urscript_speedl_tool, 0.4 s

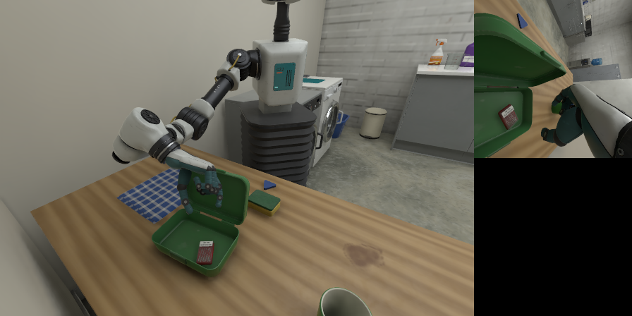R -91 331 378, 15 83 -54, 96 1 28, 34, tips 15 13 124, 15 81 125, 6 44 72, -10 41 63, -22 39 57. Camera 486, -2 48 87, 100 4 0

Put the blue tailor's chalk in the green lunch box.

speedl(in_tool([-0.008, 0.099, -0.155, 0.11, 0.22, 0.05]), a=5)
rq_move(160)
set_thumb([0.000, 0.000, 0.000])
set_index([0.000, 0.000, 0.000])
set_middle([0.000, 0.000, 0.003])
set_ring([0.000, 0.000, 0.007])
set_little([0.000, 0.000, 0.004])
